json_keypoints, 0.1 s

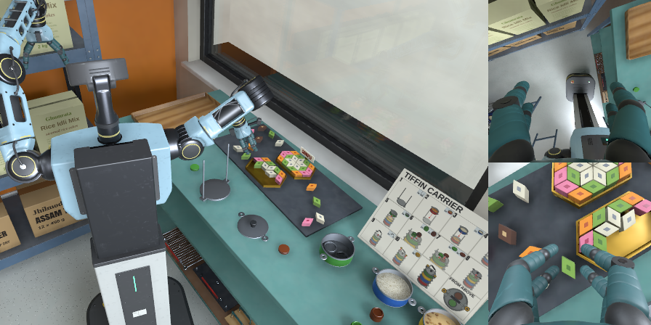R 302 -575 73, -13 -42 -90, -96 28 0, 31, tips 19 -24 131, 19 24 131, -19 24 131, -19 -25 131. L 512 163 438, 0 0 -100, 0 -100 0, 112, tips 19 66 131, 19 -66 131, -19 -66 131, -19 66 131. Base. Camera -946 9 1083, 71 -32 -62, -35 -93 8
{"right": {"points": [316.9, -524.4, 180.4, 326.4, -582.0, 72.5, 277.1, -567.5, 72.7], "thumb": [18.6, -23.8, 131.3], "index": [18.6, 23.8, 130.9], "middle": [-18.6, 24.4, 130.7], "ring": [-18.6, -24.6, 130.9]}, "left": {"points": [512.3, 163.3, 558.3, 512.0, 97.6, 438.1, 512.0, 229.3, 438.4], "thumb": [18.6, 66.1, 131.0], "index": [18.6, -66.1, 131.0], "middle": [-18.6, -66.1, 131.0], "ring": [-18.6, 66.1, 131.0]}, "base": [0.0, 0.0, 0.000]}

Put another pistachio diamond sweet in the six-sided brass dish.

{"right": {"points": [319.1, -522.7, 179.9, 329.2, -580.2, 72.0, 280.0, -565.9, 72.0], "thumb": [18.6, -23.5, 130.9], "index": [18.6, 23.5, 131.1], "middle": [-18.6, 24.9, 130.6], "ring": [-18.6, -24.9, 130.8]}, "left": {"points": [511.6, 163.9, 558.5, 511.3, 98.0, 438.5, 511.4, 229.7, 438.4]}}
